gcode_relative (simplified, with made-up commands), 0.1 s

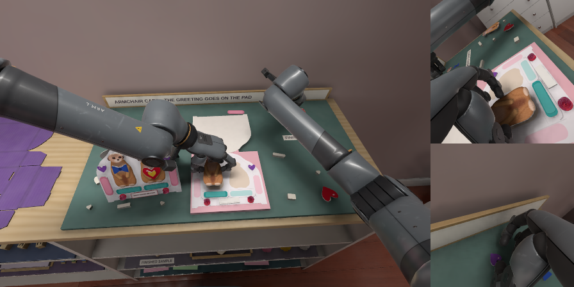R 720 -250 30, 16 17 -97, 60 -80 -4, 12, tips 17 26 108, 26 67 109, 6 43 74, -13 40 67. L 444 6 49, -1 0 -100, -19 98 0, 27, tips 16 -17 108, 27 -76 109, 6 -44 64, -14 -43 56. Base. Camera 126 -1 555, 63 0 -77, -1 -100 0

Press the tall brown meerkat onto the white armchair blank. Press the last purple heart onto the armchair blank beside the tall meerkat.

T1 G91 G1 X-0.1 Y-0.2 Z-1.0 A0.0 B0.0 C0.0 S12.7
T2 G91 G1 X0.1 Y-0.2 Z-1.0 A0.0 B0.0 C0.0 S12.0
